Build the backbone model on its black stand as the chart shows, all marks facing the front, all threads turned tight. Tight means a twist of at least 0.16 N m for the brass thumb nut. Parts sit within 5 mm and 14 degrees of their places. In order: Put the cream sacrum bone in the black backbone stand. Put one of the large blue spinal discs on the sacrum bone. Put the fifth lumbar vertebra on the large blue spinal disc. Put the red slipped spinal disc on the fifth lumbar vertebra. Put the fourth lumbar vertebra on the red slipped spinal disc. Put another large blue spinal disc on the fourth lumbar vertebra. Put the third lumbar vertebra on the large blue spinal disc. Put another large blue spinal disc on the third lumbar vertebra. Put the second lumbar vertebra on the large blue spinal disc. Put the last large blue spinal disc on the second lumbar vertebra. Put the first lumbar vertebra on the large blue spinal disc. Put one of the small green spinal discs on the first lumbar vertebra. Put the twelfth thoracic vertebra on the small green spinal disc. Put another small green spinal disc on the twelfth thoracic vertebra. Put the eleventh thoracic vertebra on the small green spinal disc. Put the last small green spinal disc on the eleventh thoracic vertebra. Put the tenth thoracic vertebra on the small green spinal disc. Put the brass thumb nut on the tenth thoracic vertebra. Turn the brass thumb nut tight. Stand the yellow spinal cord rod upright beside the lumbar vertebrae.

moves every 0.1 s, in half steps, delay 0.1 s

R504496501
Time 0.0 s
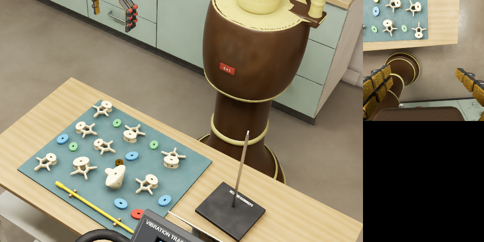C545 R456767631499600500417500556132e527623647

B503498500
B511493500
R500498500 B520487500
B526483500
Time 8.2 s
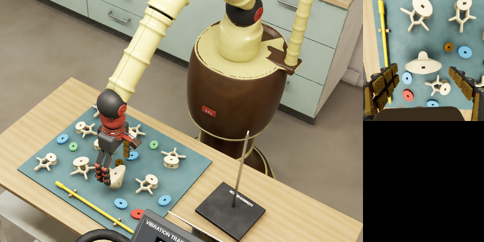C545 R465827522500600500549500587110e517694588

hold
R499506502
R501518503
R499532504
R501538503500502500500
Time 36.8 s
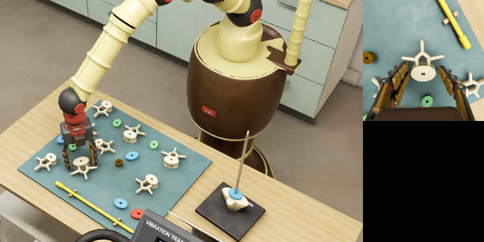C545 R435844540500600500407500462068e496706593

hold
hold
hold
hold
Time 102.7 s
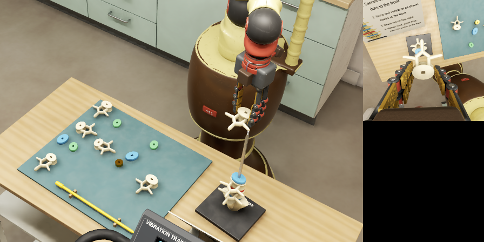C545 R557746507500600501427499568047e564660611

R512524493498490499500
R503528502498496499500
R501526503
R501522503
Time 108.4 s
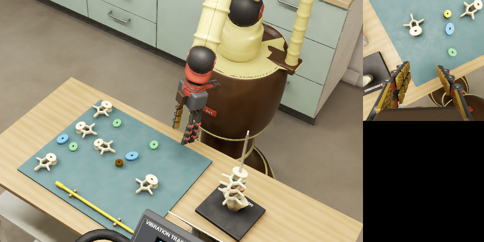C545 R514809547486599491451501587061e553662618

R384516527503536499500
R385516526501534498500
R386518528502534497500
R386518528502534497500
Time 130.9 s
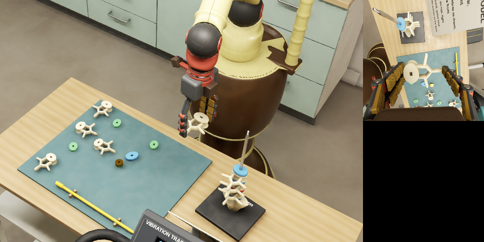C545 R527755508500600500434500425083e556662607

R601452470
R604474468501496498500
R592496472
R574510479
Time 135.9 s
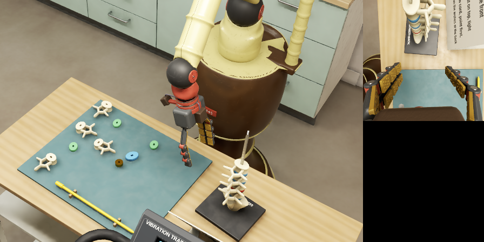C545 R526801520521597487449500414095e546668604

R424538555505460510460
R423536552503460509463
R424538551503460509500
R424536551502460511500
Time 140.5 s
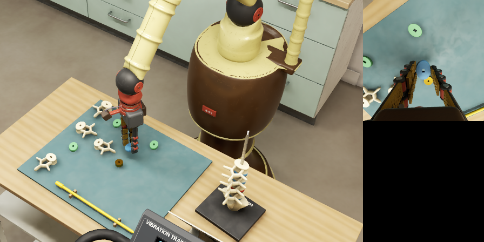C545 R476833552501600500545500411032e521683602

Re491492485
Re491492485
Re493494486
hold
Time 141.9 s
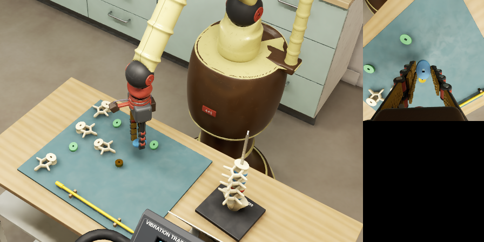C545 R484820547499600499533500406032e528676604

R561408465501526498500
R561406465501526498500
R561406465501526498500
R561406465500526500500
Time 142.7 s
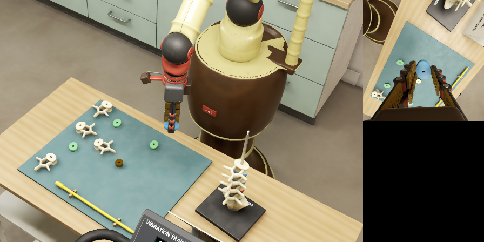C545 R511781532499600500494500400032e550661616

R561408465499526497500
R561408465501528498500
R561406465500528500500
R564410463500528500500
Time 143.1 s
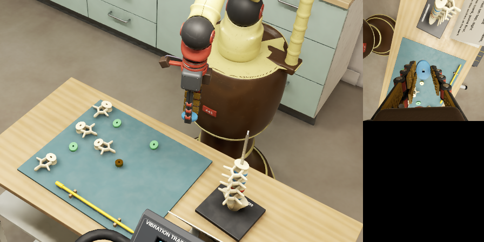C545 R522765526500600500477500403032e555659618

R570418462500528500500
R578432457501528498500
R585446450499530497500
R591464447498530499500
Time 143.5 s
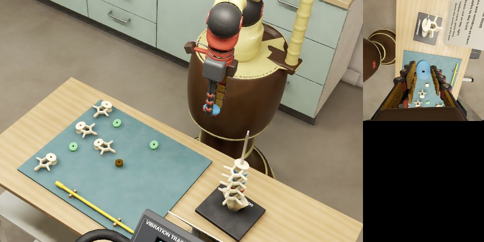C545 R537750517499600500459500409032e559658617

R594482447498530499500
R587496454498526499500
R567508463498520499500
R543518478498512499500
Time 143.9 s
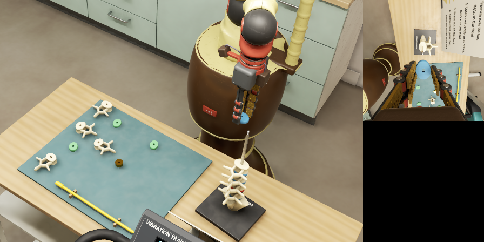C545 R555747507499600500442500419032e564660610

R520526491
R507528500499502497500
R501526503
R499522502
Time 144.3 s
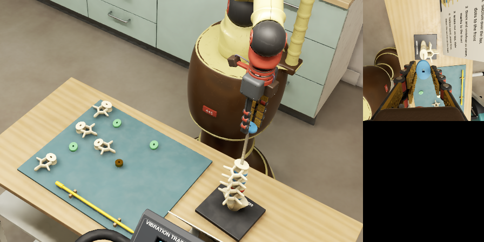C545 R559753504500600501438500421032e565662607

R501518503
R499512504
hold
hold
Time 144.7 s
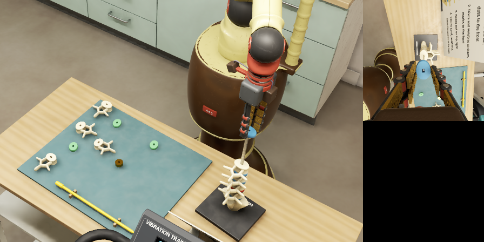C545 R559757504500600500439501421032e565662606

hold
R501496503
R501498503
R501508503
R501522503498500499500
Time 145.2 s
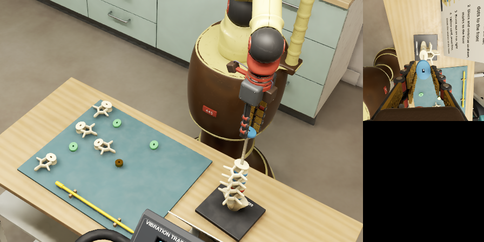C545 R559757504500600500439500421032e565662606

R499538504494500494500
R498550503489500488500
R498562506483500479500
R497570508478500471500
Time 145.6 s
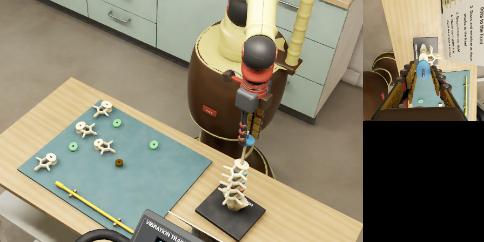C545 R559766504506600496439500421032e564663606

R497572508476500470500
R497570508476500470500
R498560506480500475500
R498548506485500483500
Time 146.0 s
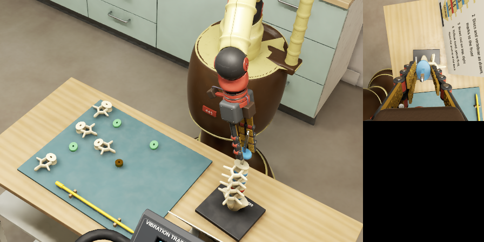C545 R558781505525595480438500421032e559664608

R499534504492500490500
R501526506496500495500
R501518506
R501516506501500498514
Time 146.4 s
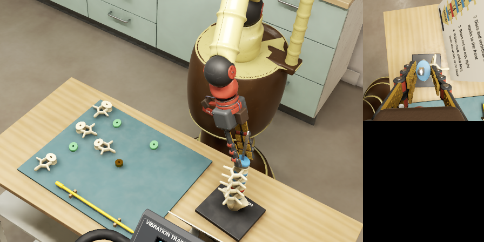C545 R558788505531592475438499421032e557666607

R501510506
hold
hold
R499496502
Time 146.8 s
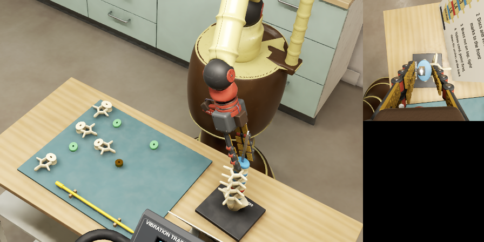C545 R558790505531592476438500421042e556666606

hold
hold
hold
hold
R491490511
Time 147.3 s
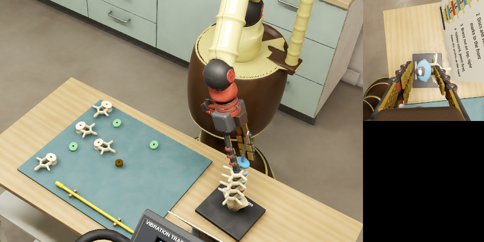C545 R558790505531592476438500421046e556667605

R478484519
R457476537501500503500
R439476553504500505500
R423488567508500510500
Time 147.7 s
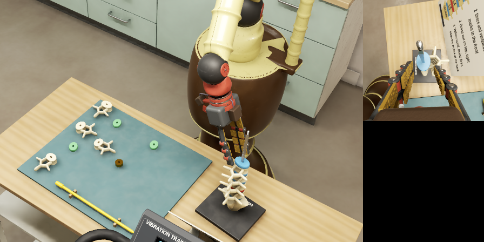C545 R550787511530592476438500421046e555664611

R419508574513502516512
R419522576515510517500
R419528576513520516500
R420530579511528512500
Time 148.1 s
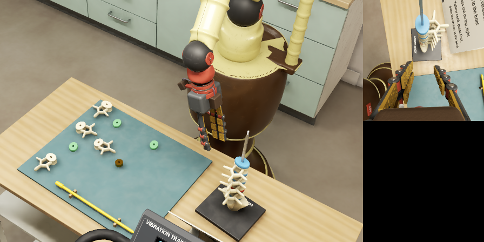C545 R536790524521596482435500424046e553663615

R422530580508534510500
R422530580506536506500
R422530580506538506500
R422530580507538504500
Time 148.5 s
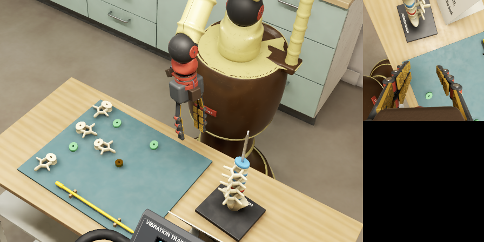C545 R520797539513598483419500441058e551662621

R423530579507538504500
R423530579507538504500
R422532580507538504500e467502503
R420530579507538504500
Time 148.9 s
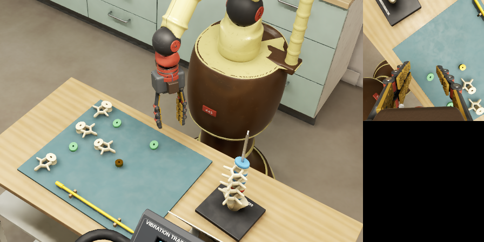C545 R502804556506599485405500467058e545662625

R422530580508538503500
R422532580508538503500
R423532579508538503500
R423530579508538503500
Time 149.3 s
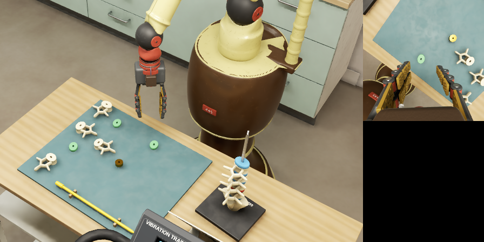C545 R488810570502599487401501490058e539663626

R424532580509540501500
R422530580509540501500
R423530579508538503500
R423530579508538503500
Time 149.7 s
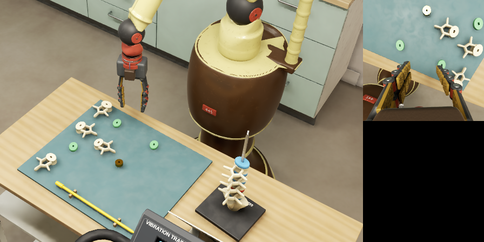C545 R473817586500600492401501517058e530666628

R423532579507538500500
R423532579507538500500
R425534575507538500500
R440542563507536500500
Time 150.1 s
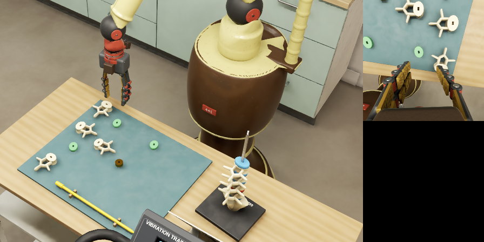C545 R457823601500600496409501542058e518671630

R455546547507534500500
R475542527504526501500
R490530512503516502500
R499516504
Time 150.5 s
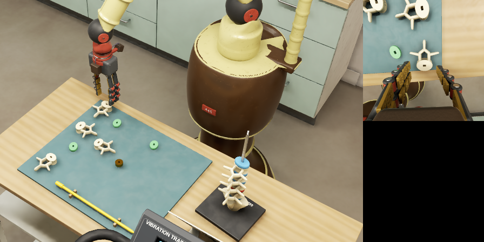C545 R448832610501600499420501560058e507678632

R503504502502502501500
hold
hold
hold
hold
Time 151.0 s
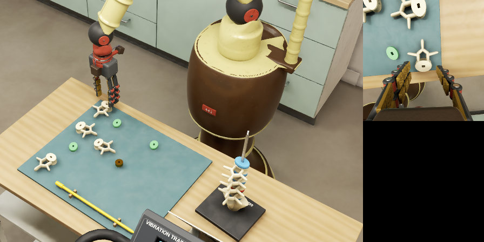C545 R448834610500600500421500561058e505680631

hold
R504496498
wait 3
R503508502
R502520504
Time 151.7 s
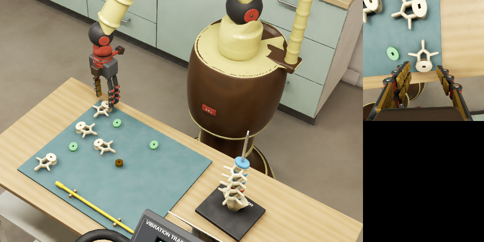C545 R448834610500600500421500561058e506680631

R502534504
R500536500
R503532499
R503520499
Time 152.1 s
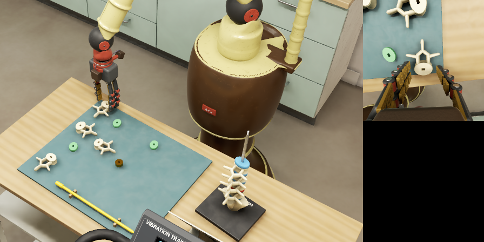C545 R448840610500600500421500561058e502684630

R505510503
R503500502
hold
R501496498499500502480
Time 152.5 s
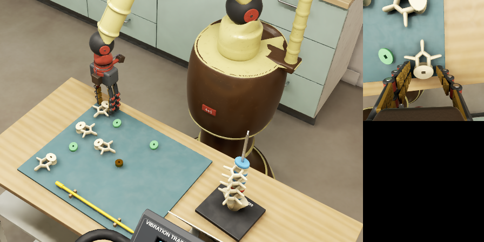C545 R448844610500600500421500561058e500685629

hold
R502496501500500500500
hold
hold
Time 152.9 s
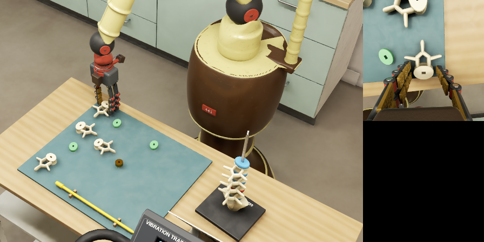C545 R448844610500600500421500561054e500685629

hold
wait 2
R503496499500500500495
R503486499
R502474501
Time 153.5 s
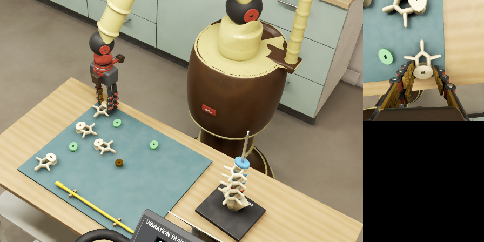C545 R448843610500600500421500561042e500685629

R502454501
R503442502
R503446499
R503462499
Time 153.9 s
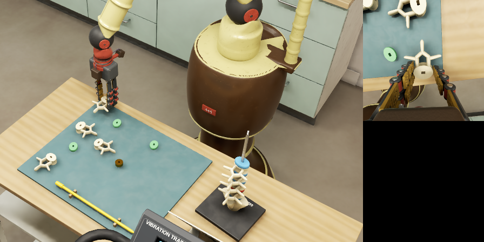C545 R448836610500600500421500561042e505681631

R502482501
R502492501
hold
hold
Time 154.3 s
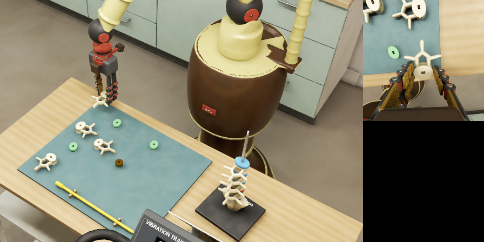C545 R448832610500600500421500561042e507678632

hold
R510488492
R521478483
R540460464
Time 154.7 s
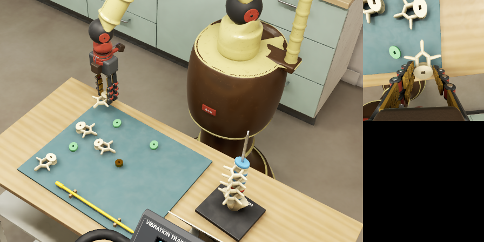C545 R449831609500600500421500561042e507678632

R556444451
R565432440
R570430436
R570428433
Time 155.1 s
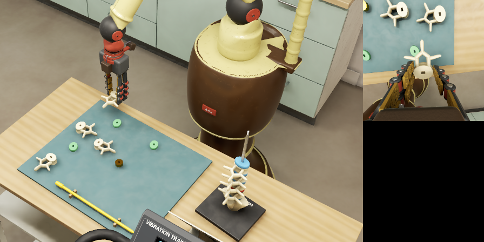C545 R460820599499600500421499561042e518671630

R570428433
R571428432
R572430433
R572428433498502499500
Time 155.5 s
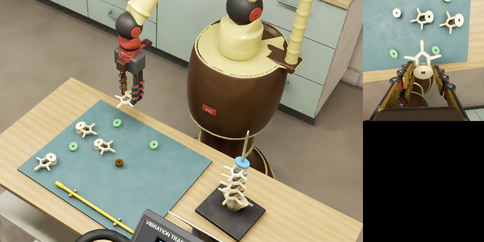C545 R476804583499600500421499561042e536662629

R571428434
R571428434
R570428433
R570428433
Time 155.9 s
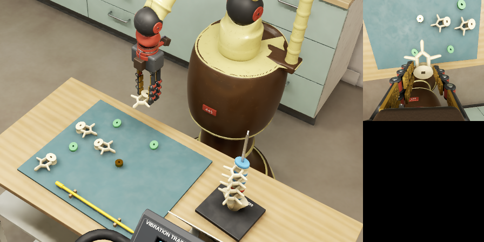C545 R489792571499600500421499562042e545659631

R570428433
R570428433
R570426433
R570428433501502498500
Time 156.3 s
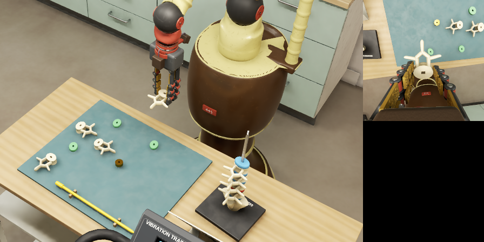C545 R503778558499600500421499562042e553656632

R570428433
R570430433
R567428434
R567428434
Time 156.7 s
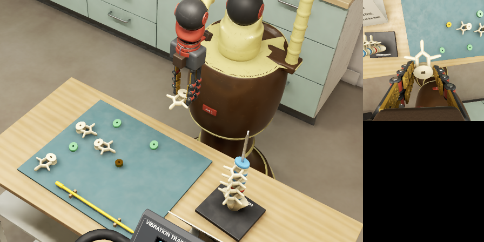C545 R518765544499600501422499562042e558655632

R570428433
R574434431498502499500
R575440429
R577454426
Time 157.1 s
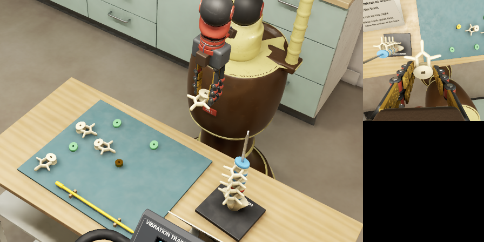C545 R534750528499600501422499563042e561655626

R579466423
R583482420
R582494422
R571504434
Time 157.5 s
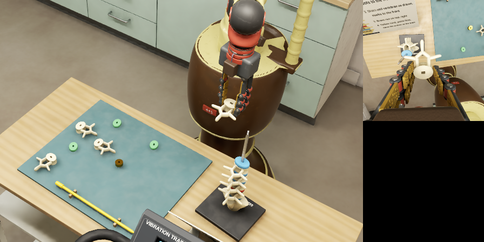C545 R549746514499600501422499563042e563657617

R555512452
R532520473
R514526490
R503528499
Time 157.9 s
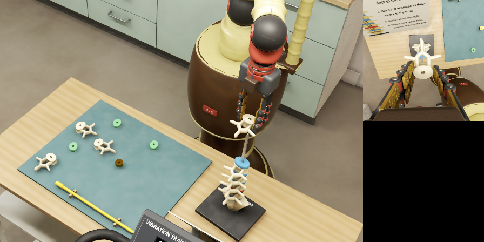C545 R559749504500600501422499563042e565660608

R499526504
R499522504
R499516502
R499508502
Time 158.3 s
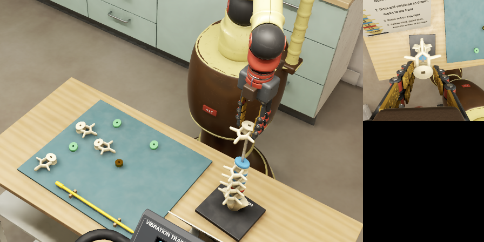C545 R559755504500600500422500563042e565661606

hold
hold
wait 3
R498496506
hold
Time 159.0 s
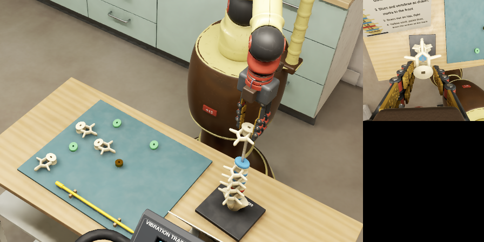C545 R559756504500600500422500563042e565662606

R497496505
hold
hold
R499496504
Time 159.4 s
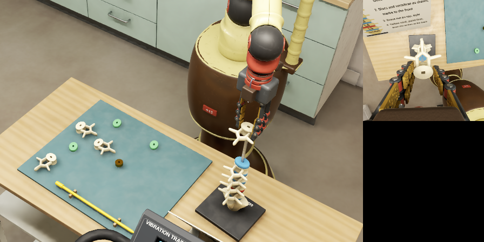C545 R559756504500600500422500563042e565662606

R499502504
R499514504
R501538503
R501568503
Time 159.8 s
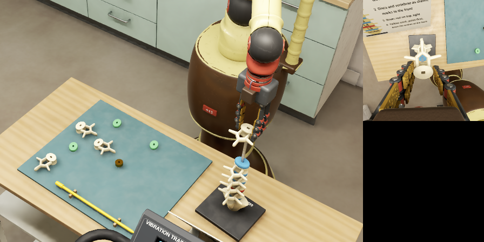C545 R559758504500600500422500563042e565662606

R498592503
R498600503
R499588504
R499566504
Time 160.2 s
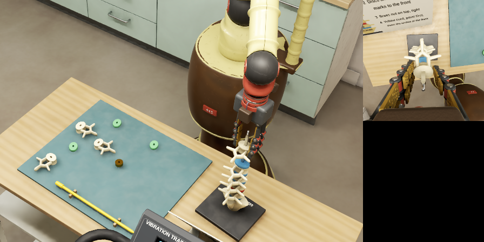C545 R559779504500600500422500563042e565666600

R499542504
R499528504
R499516504500500500514
R498506503
